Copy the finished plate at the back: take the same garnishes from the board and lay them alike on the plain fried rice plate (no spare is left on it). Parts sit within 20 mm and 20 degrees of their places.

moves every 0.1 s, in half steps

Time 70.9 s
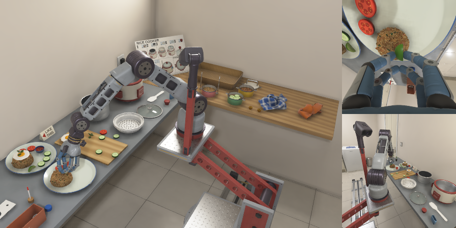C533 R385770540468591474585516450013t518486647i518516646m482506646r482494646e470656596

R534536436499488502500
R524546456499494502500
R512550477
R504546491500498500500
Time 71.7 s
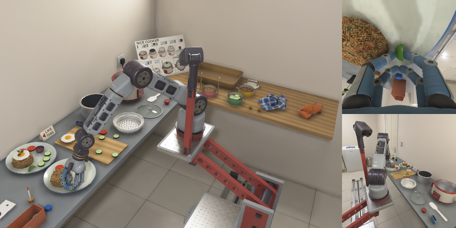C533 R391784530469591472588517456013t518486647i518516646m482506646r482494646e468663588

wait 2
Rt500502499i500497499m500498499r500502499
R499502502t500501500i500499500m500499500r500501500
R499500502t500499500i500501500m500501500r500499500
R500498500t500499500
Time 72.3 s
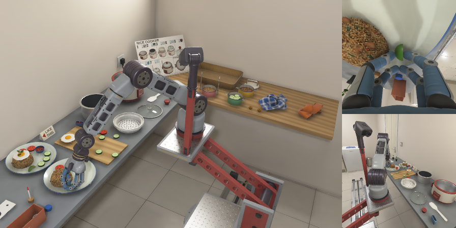C533 R391784530469591472588517456016t518485647i518517647m482508646r482493646e468663588

R500496500t500499500i500501500m500501500r500499500
R500492500t500499500i500501500m500502500r500498500
R500484500t500495500i500505500m500506500r500494500
R501474503t500492499i500508500m500513500r500487500
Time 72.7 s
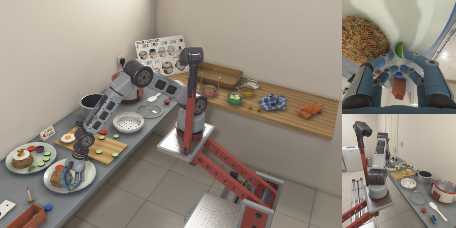C533 R391782530469591472588517456022t518482647i518520647m482511646r482489646e468662588

R511464515501504498500t500490499i500511500m500515500r500485500
R521462532503508497500t500492500i500510500m500514500r500486500
R537470554505516493500t500496500i500506500
R546480568509524489500i500502500
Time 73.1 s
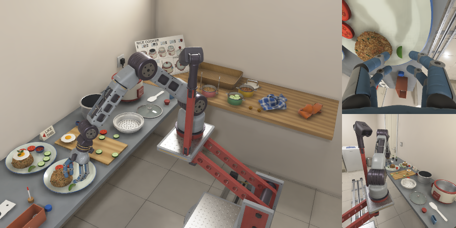C533 R396775538469592477584515449041t518473647i518530647m482526646r482474646e473655592

R552486575510528485500i500499500
R552492575509530484500i500498500
R551496577509532484500i500497500
R551498577509532482500i500498500
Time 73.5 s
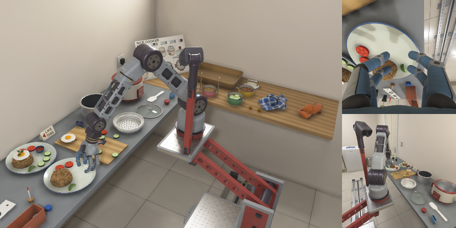C533 R406773552475596487574511434039t518473647i518528647m482527646r482473646e479647598

R549500576507530481500
R550500574507530481500
R552502575506530481500
R551504577506530481500
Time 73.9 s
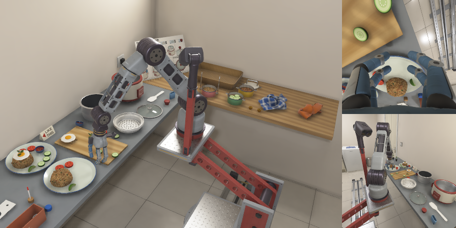C533 R418773571488599497557505418038t518473647i518527647m482527646r482473646e482642604

R549506576503530482500
R548510573503528482500
R544512567502522486500
R538516556502514490500
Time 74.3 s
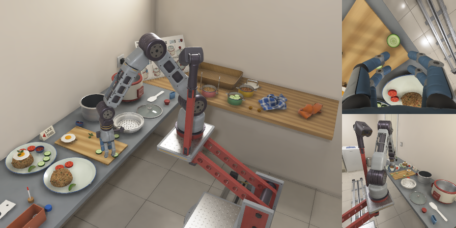C533 R428776586498600500541500409038t518473647i518527647m482527646r482473646e483639611

R525518538500508496500
R513516520
R505510509
R501504503
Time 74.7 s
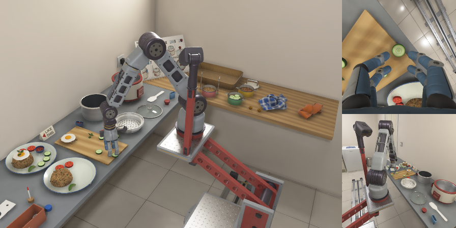C533 R431778590500600499539500408038t518473647i518527647m482527646r482473646e483639613

hold
hold
R500512500
R500522500
R498528499
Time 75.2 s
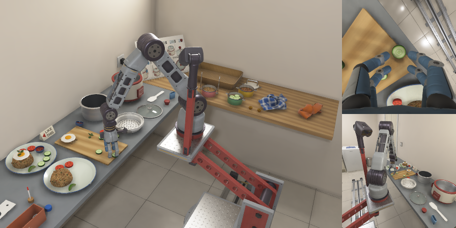C533 R431781590500600500539500408038t518473647i518527647m482527646r482473646e481640613

R498528499
R500522500
R500514500
R500506500
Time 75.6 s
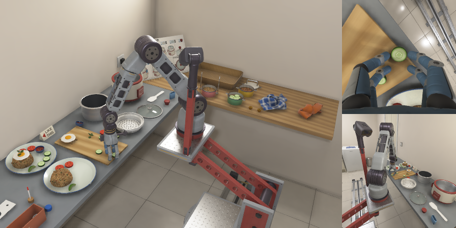C533 R431785590500600500539500408038t518473646i518527647m482527646r482473646e478642611

hold
hold
Rt500503501i500496500m500497501r500502501
R500502500t500504500i500495500m500496500r500504500
Rt500505500i500495500m500495500
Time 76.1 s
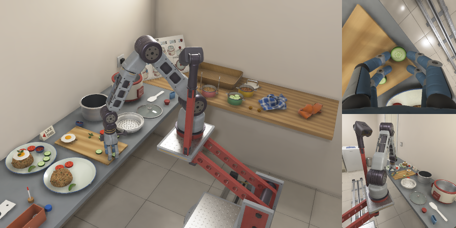C533 R431785590500600500539500408033t518475647i518524647m482525647r482475646e478642611

Rt500506500i500495500m500495500r500505500
Rt500501500i500499500m500495500r500504500
R501502498m500496500r500504500
Rt500505498i500494498m500497499r500503499
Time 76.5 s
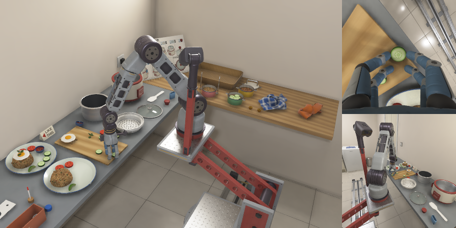C533 R431785590500600500539500408033t518475647i518523647m482520647r482480646e478642611

R500502500500500500500i500493498m500497499r500503499
Rt500506499
hold
hold
hold
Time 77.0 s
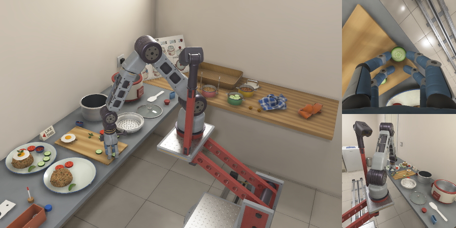C533 R431785590500600500539500408030t518476647i518523647m482517646r482482645e478642611

R500488500
R499476497
R489464485498506499500
R476462469500514500500
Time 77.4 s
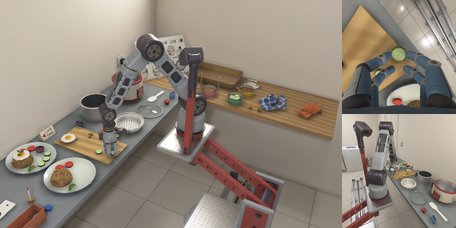C533 R430781589500600500538500407030t518477647i518523647m482517646r482482645e481641612

R461466452500524500500
R450478441500532500500
R446488435500538500500
R447492433500538500500
